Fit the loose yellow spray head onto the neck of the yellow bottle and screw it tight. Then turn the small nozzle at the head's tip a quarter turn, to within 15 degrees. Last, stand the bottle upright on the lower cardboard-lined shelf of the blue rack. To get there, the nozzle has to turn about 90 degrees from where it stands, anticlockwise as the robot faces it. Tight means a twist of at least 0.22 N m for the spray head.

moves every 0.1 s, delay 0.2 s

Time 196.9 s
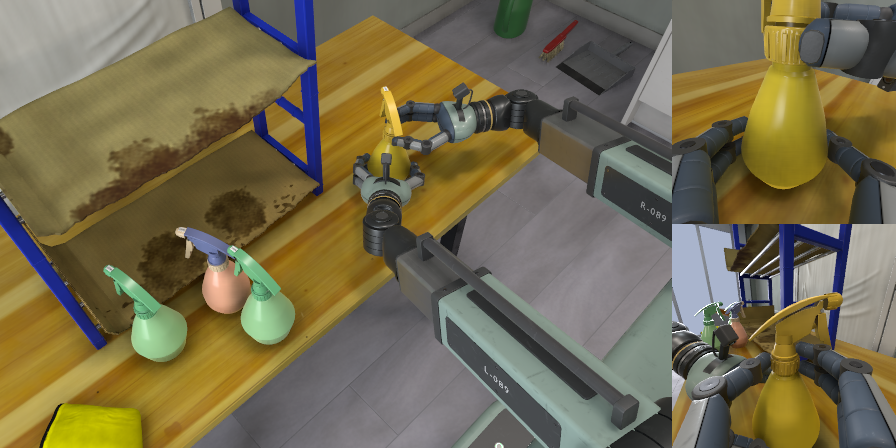C552 R521683451402501478478496597026t500479645i512520647m488522647e590675442 L519704451512534593599500487074t500548645i512456646m488457646e523676373

Rt500507498i500493498
hold
hold
hold
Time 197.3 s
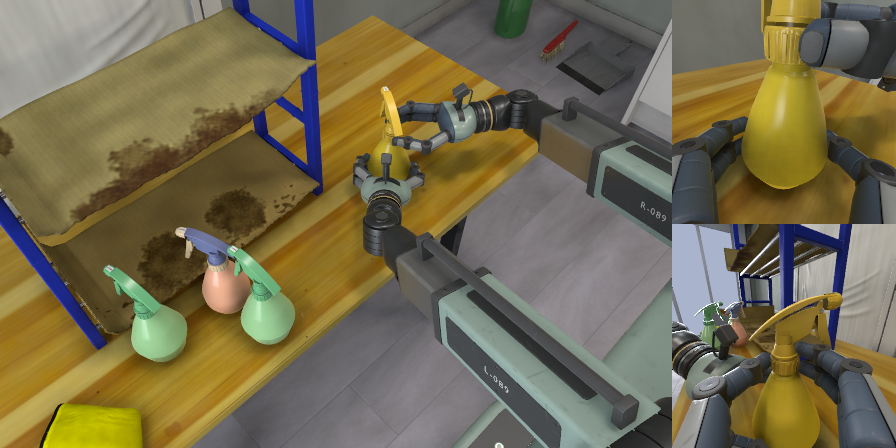C552 R521683451402501478478496597026t500478645i512520647m488522647e590675442 L519704451512534593599500487074t500548645i512456646m488457646e523676373

hold
hold
hold
hold
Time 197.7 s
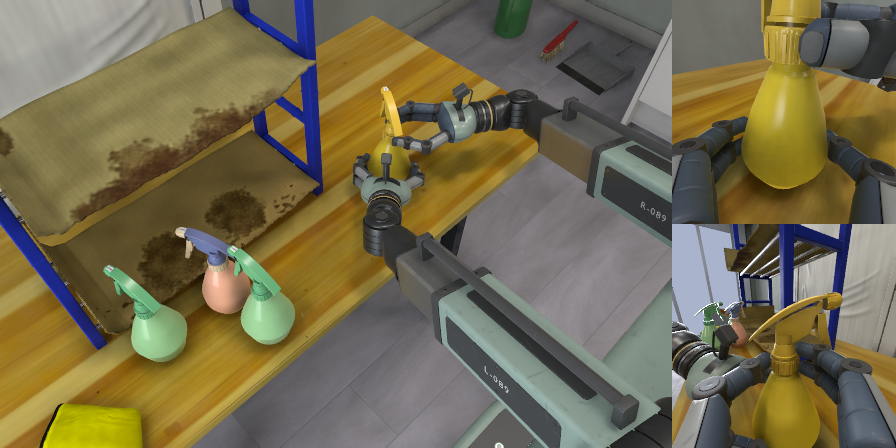C552 R521683451402501478478496597026t500478646i512520647m488522647e590675442 L519704451512534593599500487074t500548645i512456646m488457646e523676373

hold
hold
hold
hold
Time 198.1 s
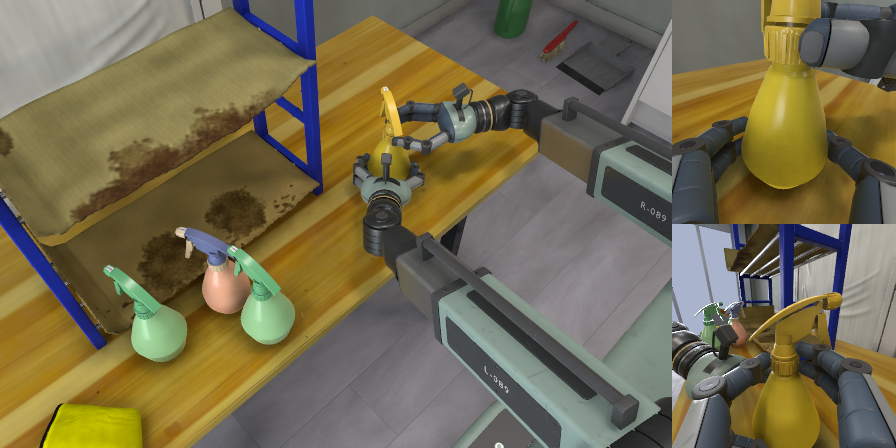C552 R521683451402501478478496597026t500478646i512520647m488522647e590675442 L519704451512534593599500487074t500548645i512456646m488457646e523676373

hold
hold
hold
hold
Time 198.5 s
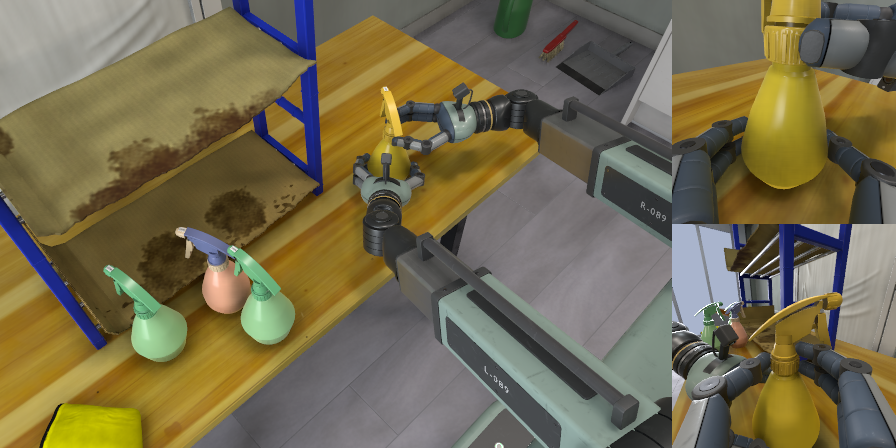C552 R521683451402501478478496597026t500478646i512520647m488522647e590675442 L519704451512534593599500487074t500548645i512456646m488457646e523676373

hold
hold
hold
hold
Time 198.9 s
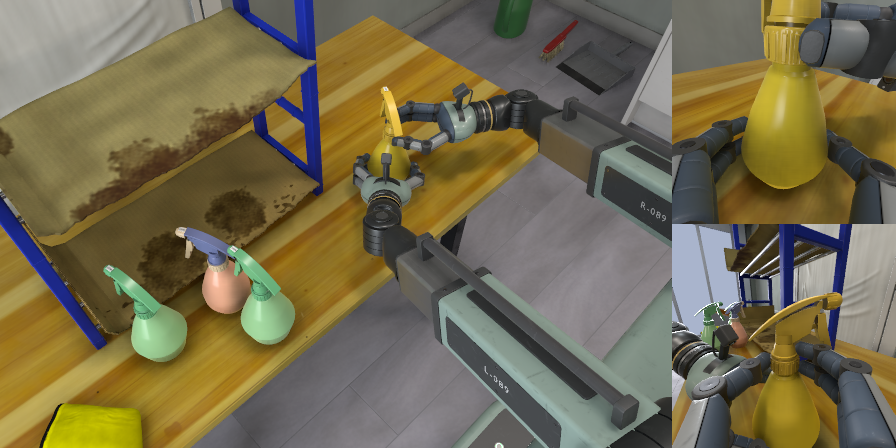C552 R521683451402501478478496597026t500478646i512520647m488522647e590675442 L519704451512534593599500487074t500548645i512456646m488457646e523676373

hold
hold
hold
hold
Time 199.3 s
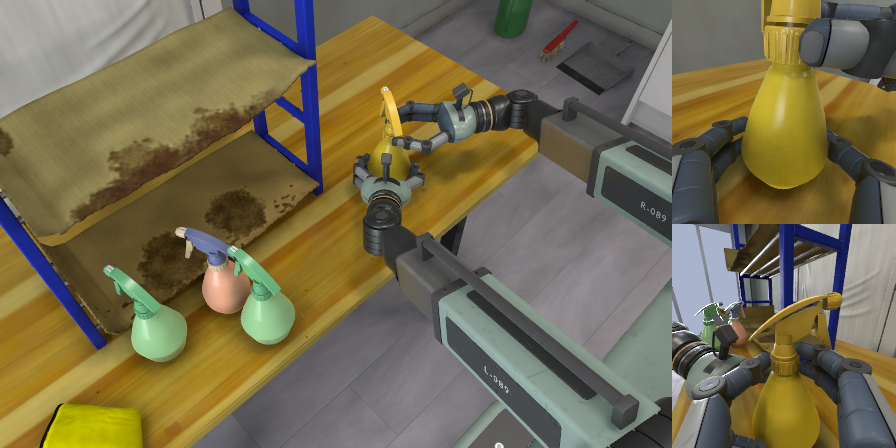C552 R521683451402501478478496597026t500478646i512520647m488522647e590675442 L519704451512534593599500487074t500548645i512456646m488457646e523676373

hold
hold
hold
hold
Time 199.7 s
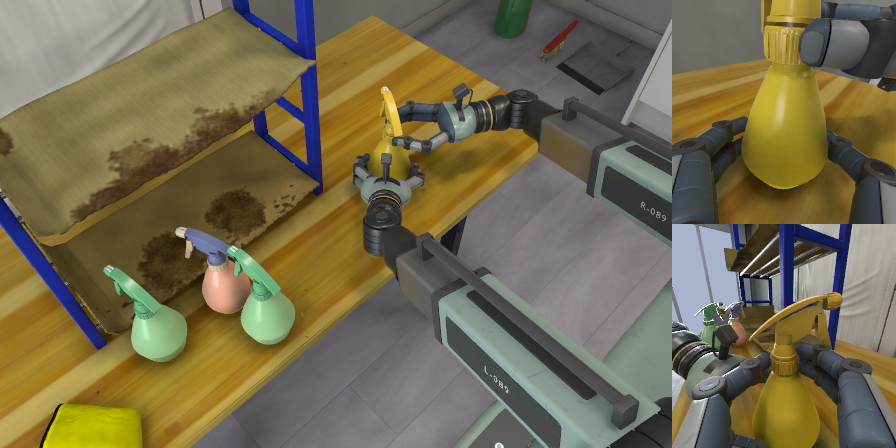C552 R521683451402501478478496597026t500478646i512520647m488522647e590675442 L519704451512534593599500487074t500548645i512456646m488457646e523676373

hold
hold
hold
hold
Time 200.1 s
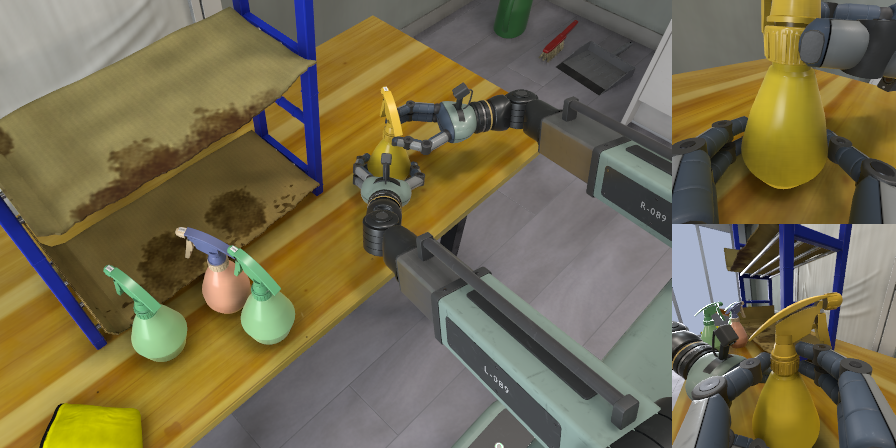C552 R521683451402501478478496597026t500478646i512520647m488522647e590675442 L519704451512534593599500487074t500548645i512456646m488457646e523676373

hold
hold
hold
hold
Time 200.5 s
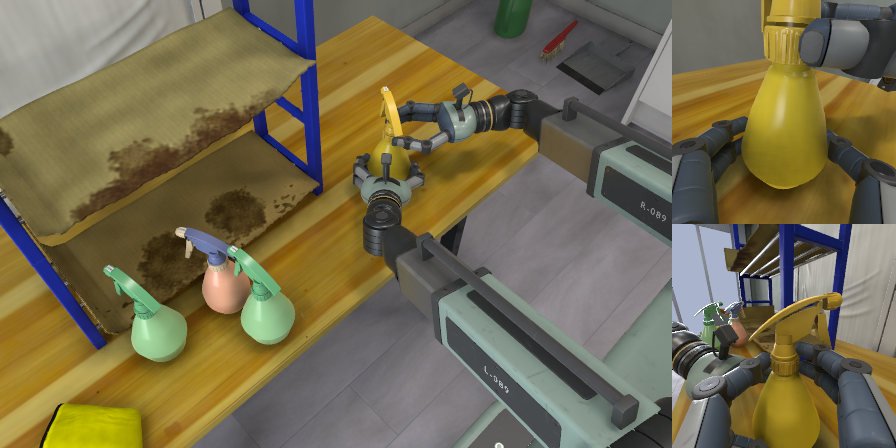C552 R521683451402501478478496597026t500478646i512520647m488522647e590675442 L519704451512534593599500487074t500548645i512456646m488457646e523676373

hold
hold
hold
hold
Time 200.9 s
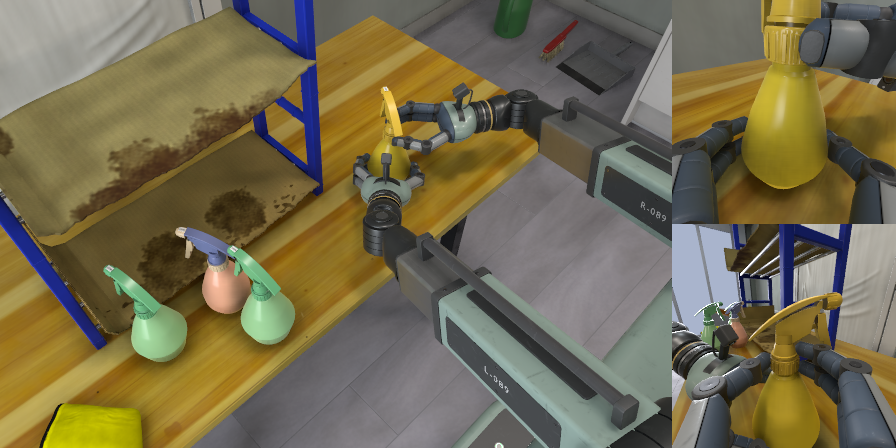C552 R521683451402501478478496597026t500478646i512520647m488522647e590675442 L519704451512534593599500487074t500548645i512456646m488457646e523676373

hold
hold
hold
hold
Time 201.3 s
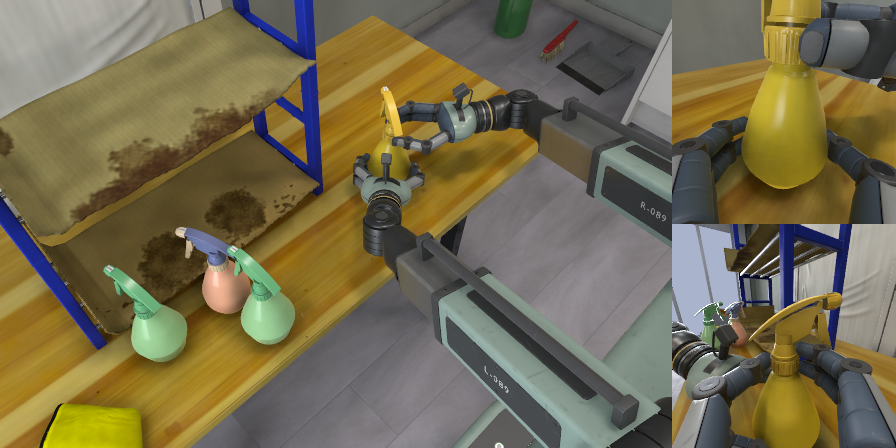C552 R521683451402501478478496597026t500478646i512520647m488522647e590675442 L519704451512534593599500487074t500548645i512456646m488457646e523676373

hold
hold
hold
hold
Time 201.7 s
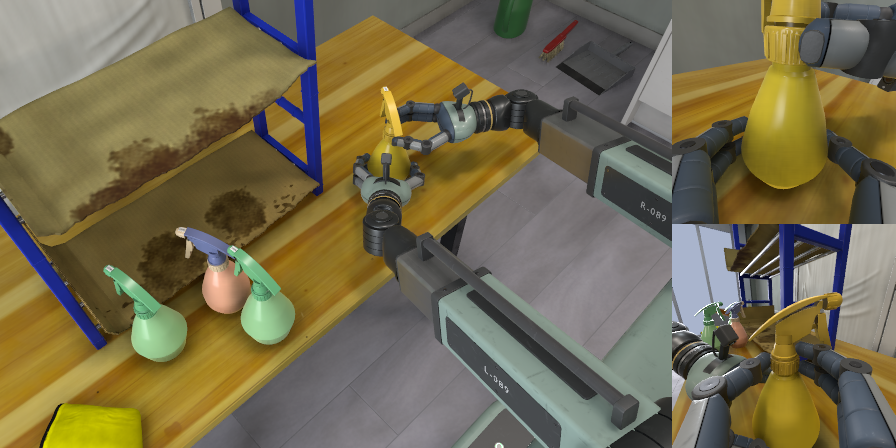C552 R521683451402501478478496597026t500478646i512520647m488522647e590675442 L519704451512534593599500487074t500548645i512456646m488457646e523676373

Rt500506498i500495498m500494498
Rt500502499i500498499m500498499
Rt500499500i500501500m500501500
Rt500497500i500503500m500503500
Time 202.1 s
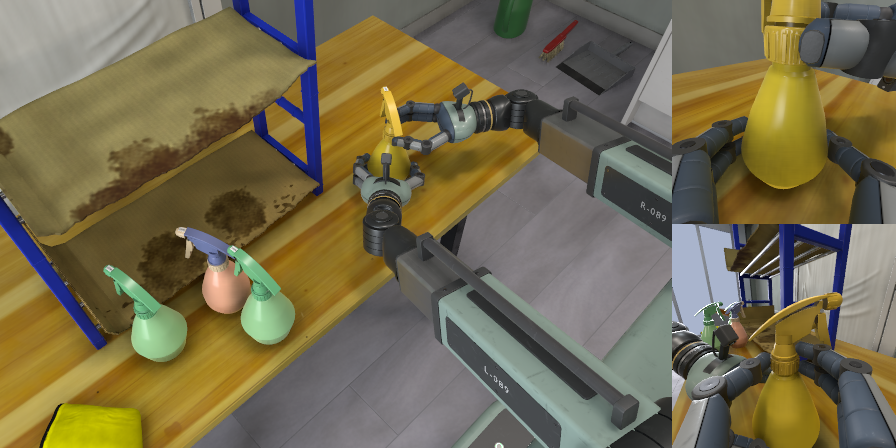C552 R521683451402501478478496597026t500478646i512520647m488522647e590675442 L519704451512534593599500487074t500548645i512456646m488457646e523676373

Rt500495500i500505500m500505500
Rt500493500i500507500m500506500
Rt500495500m500503500
hold
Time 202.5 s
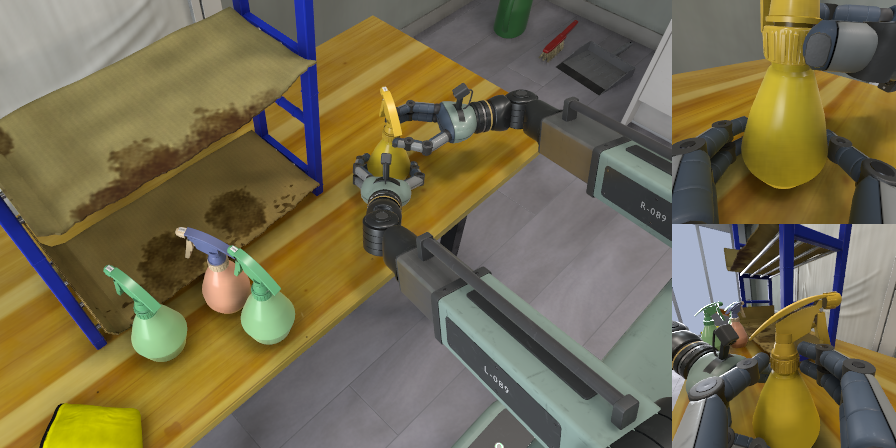C552 R521683451402501478478496597035t500473646i512525647m488527647e590675442 L519704451512534593599500487074t500548645i512456646m488457646e523676373

Ri500501500
R503499501
R508498502
R515496503501499499500
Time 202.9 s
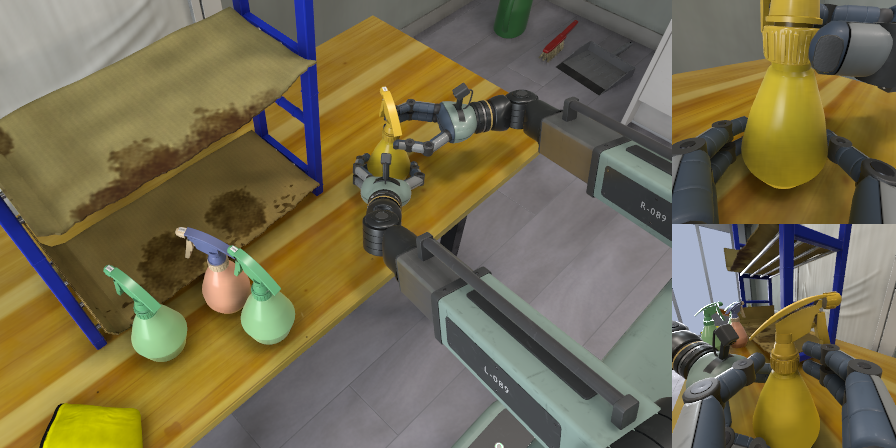C552 R521683451402501478478496597041t500471646i512528647m488528647e590675442 L519704451512534593599500487074t500548645i512456646m488457646e523676373

R520492504503498498500
R520486504507495495500
R518481503511493493500
R513477501513491491500
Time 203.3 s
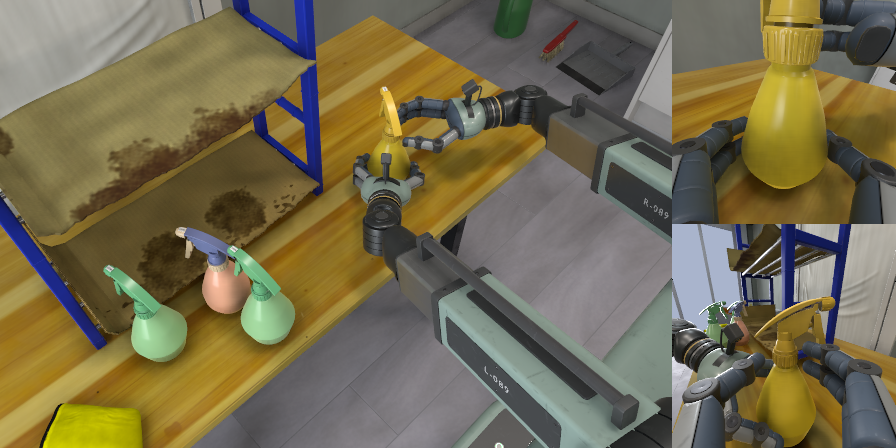C552 R527681452403503477477494597041t500470646i512528647m488528647e594673443 L519704451512534593599500487074t500548645i512456646m488457646e523676373

R510476500514490490500
R507476499515489489500
R505477498516488489500
R502478497516488489500
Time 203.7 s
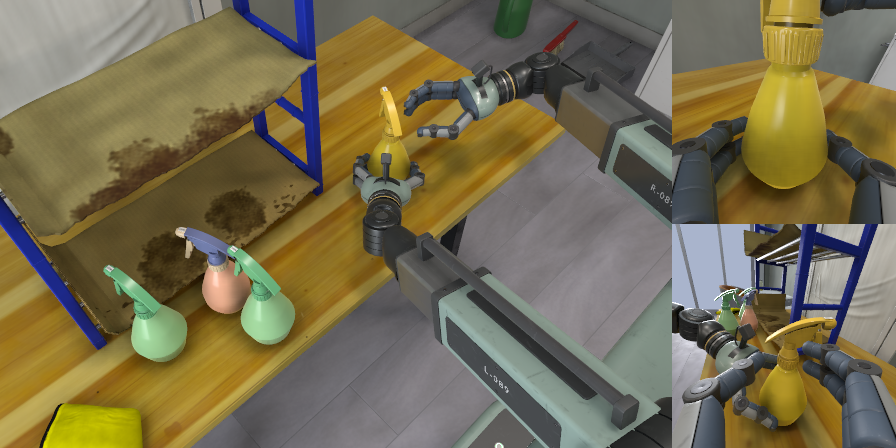C552 R532673452408520467464482591041t500470646i512528647m488528647e596658449 L519704451512534593599500487074t500548645i512456646m488457646e523676373

R499480496516488489500
R497482495516487489500
R495483495516487490500
R494485495516487490500
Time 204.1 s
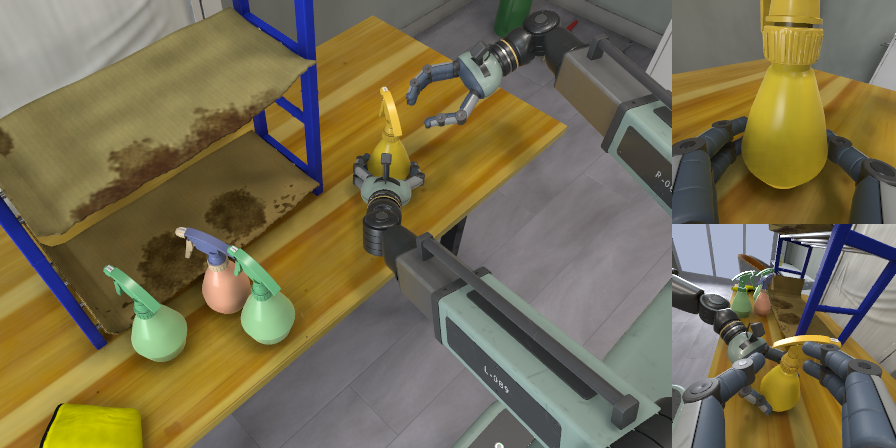C552 R532667451417539460448472581041t500470646i512528647m488528647e592643452 L519704451512534593599500487074t500548645i512456646m488457646e523676373

R493486495516487491500
R492488494516486491500
R491489494516486491500
R491490495515486491500
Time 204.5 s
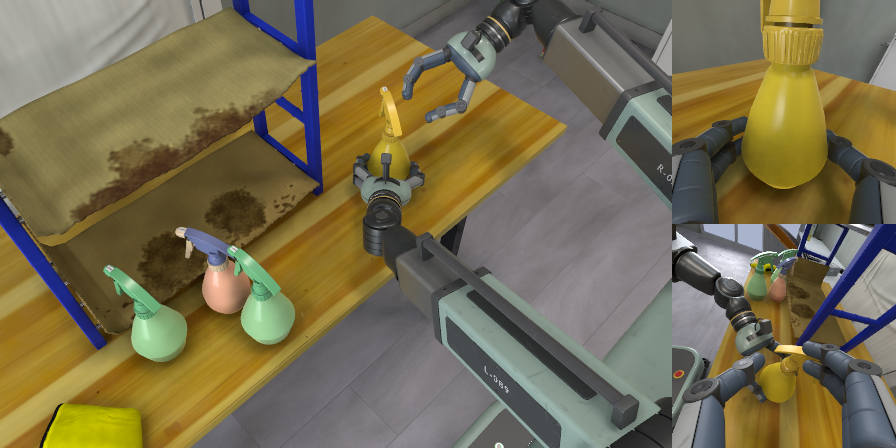C552 R530663449429556457432465565041t500470646i512528647m488528647e584631453 L519704451512534593599500487074t500548645i512456646m488457646e523676373

R492492495515486491500
R492493496515486491500
R492494496515487491500
R492496497515487490500
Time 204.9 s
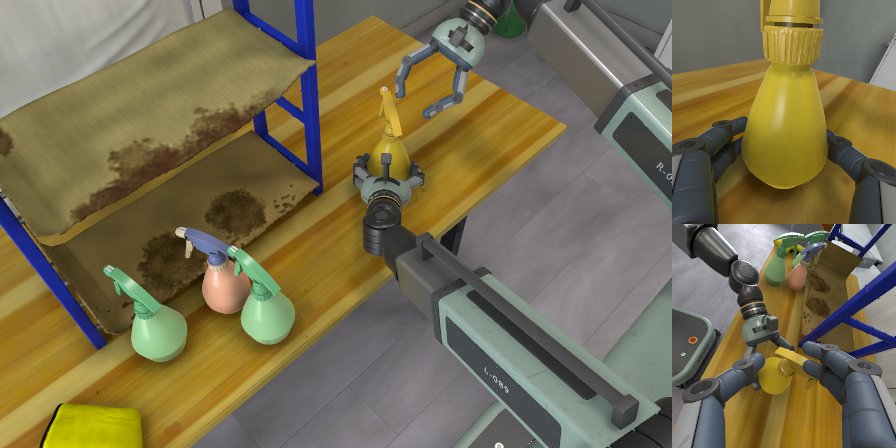C552 R528661448442570457420463548041t500470646i512528647m488528647e576624452 L519704451512534593599500487074t500548645i512456646m488457646e523676373

R493497498515487490500
R494498499515486490500
R495499500514486490500
R495499500514486490500
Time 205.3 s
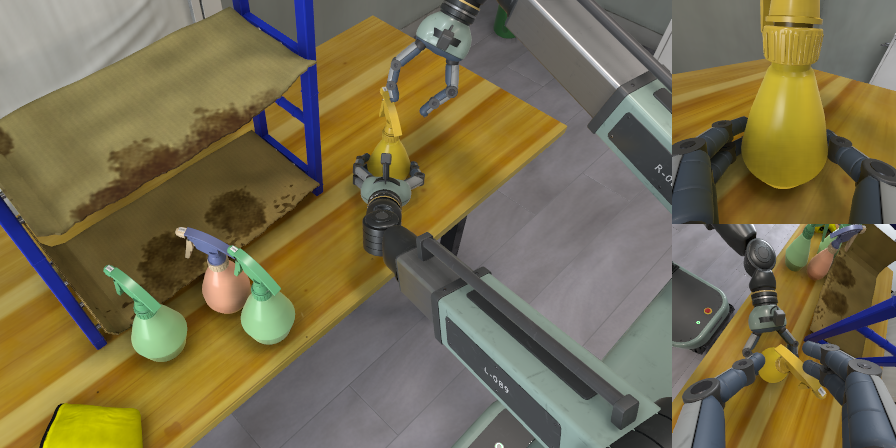C552 R526660447458583463410467529041t500470646i512528647m488528647e566616450 L519704451512534593599500487074t500548645i512456646m488457646e523676373

R495500501514487490500
R495500501515487491500
R495500502515487491500
R495499502515487490500
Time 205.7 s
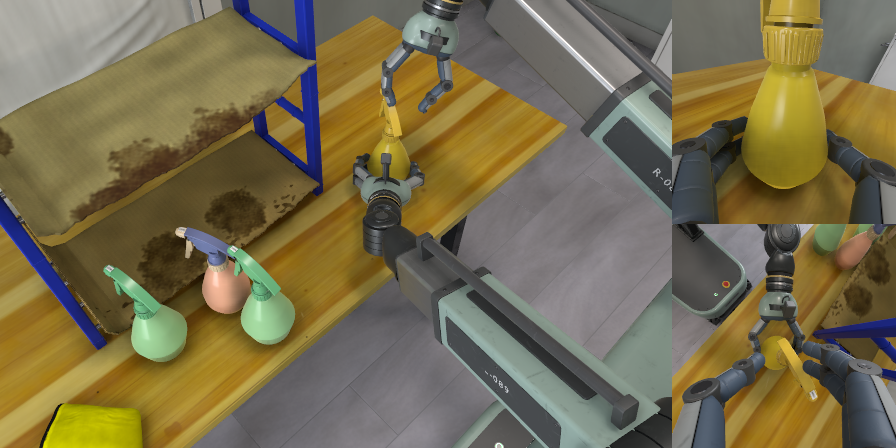C552 R525661448474592472403475508041t500470646i512528647m488528647e556611447 L519704451512534593599500487074t500548645i512456646m488457646e523676373

R494499502515486490500
R492499502515486491500
R490500502515486492500
R490503502513488493500
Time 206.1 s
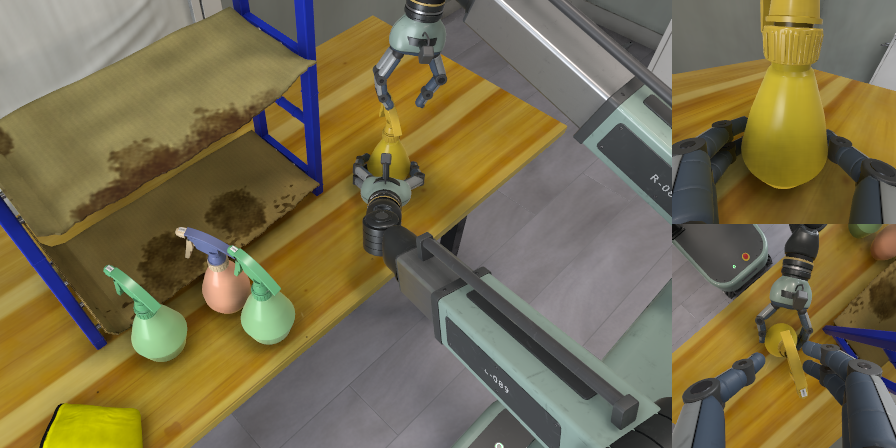C552 R523661449490599487402489487041t500470646i512528647m488528647e545607439 L519704451512534593599500487074t500548645i512456646m488457646e523676373

R491507501511491494500
R495515501507494496500
R497520500
R499520500
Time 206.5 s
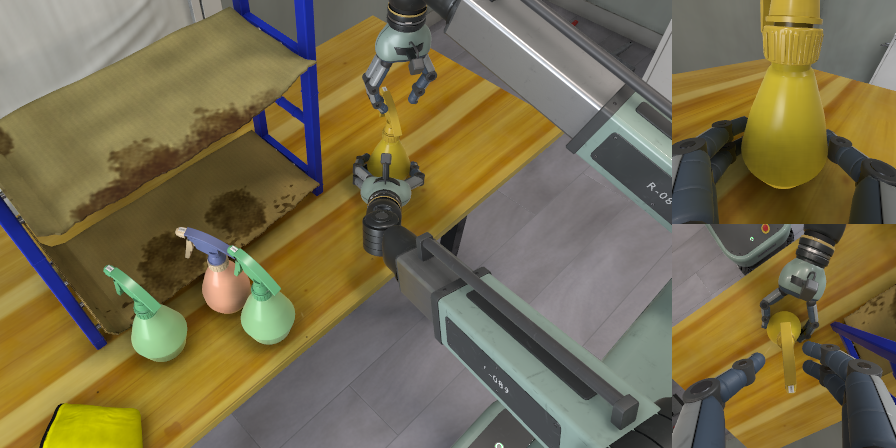C552 R520662450498600499403498475041t500470646i512528647m488528647e539608435 L519704451512534593599500487074t500548645i512456646m488457646e523676373

R499515500
hold
hold
hold
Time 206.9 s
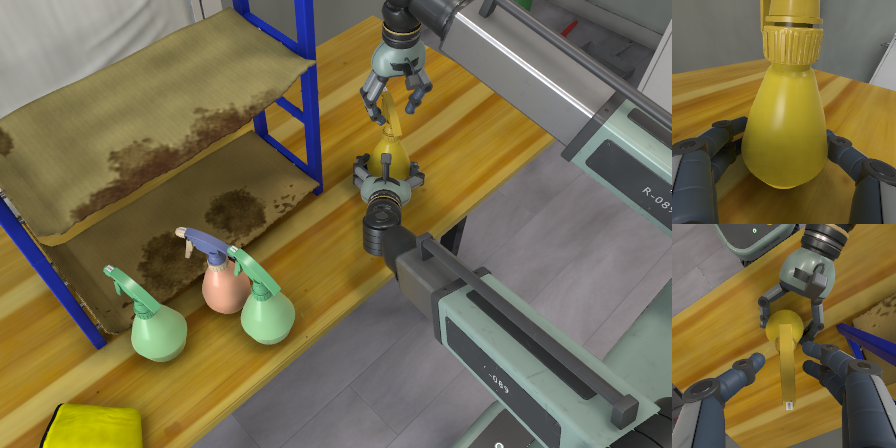C552 R520669451500600501404500473041t500470646i512528647m488528647e538613433 L519704451512534593599500487074t500548645i512456646m488457646e523676373

hold
hold
hold
hold
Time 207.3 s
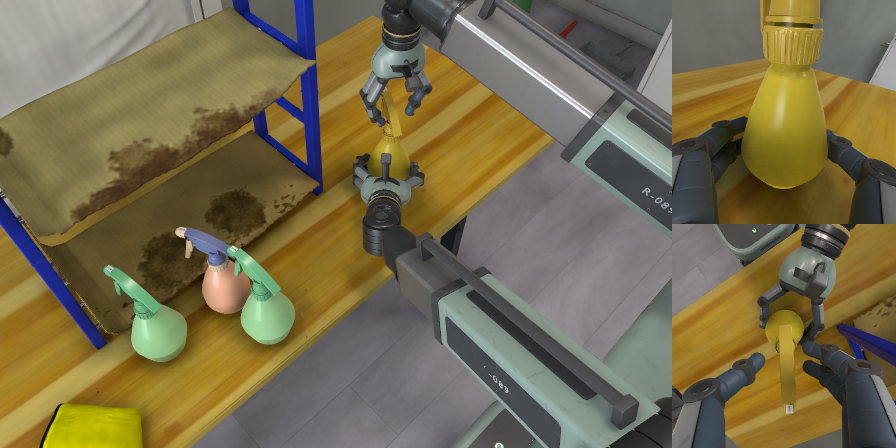C552 R519669451500600501404500473041t500470646i512528647m488528647e538614433 L519704451512534593599500487074t500548645i512456646m488457646e523676373

hold
hold
hold
hold
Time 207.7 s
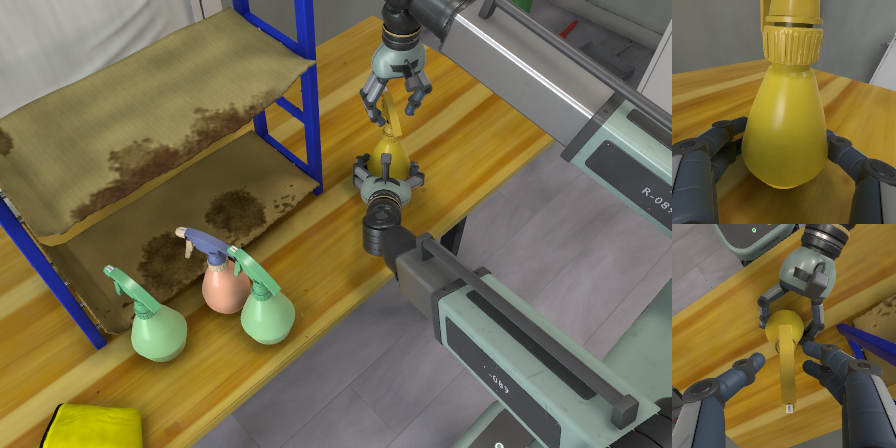C552 R519669451500600501404500473041t500470646i512528647m488528647e538614433 L519704451512534593599500487074t500548645i512456646m488457646e523676373

hold
hold
hold
hold
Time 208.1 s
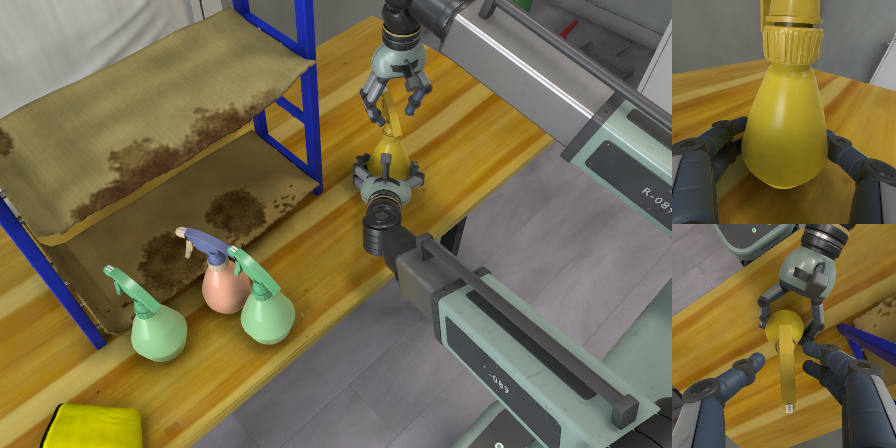C552 R519669451500600501404500473041t500470646i512528647m488528647e538614433 L519704451512534593599500487074t500548645i512456646m488457646e523676373

hold
hold
hold
hold
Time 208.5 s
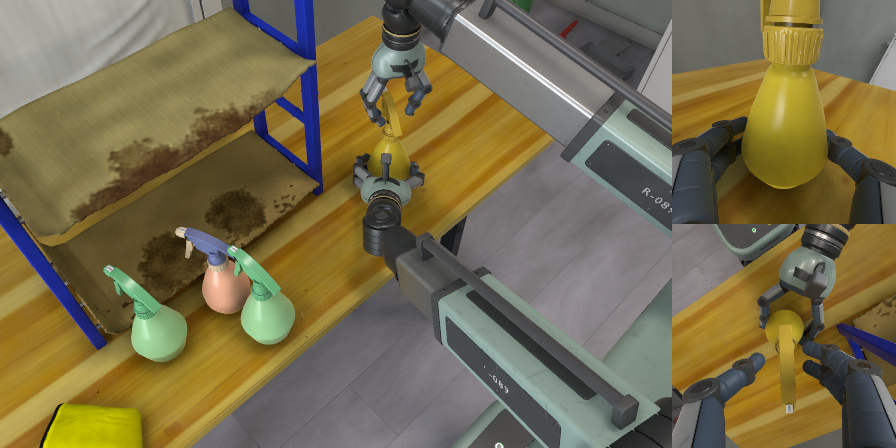C552 R519669451500600501404500473041t500470646i512528647m488528647e538614433 L519704451512534593599500487074t500548645i512456646m488457646e523676373

hold
hold
hold
hold
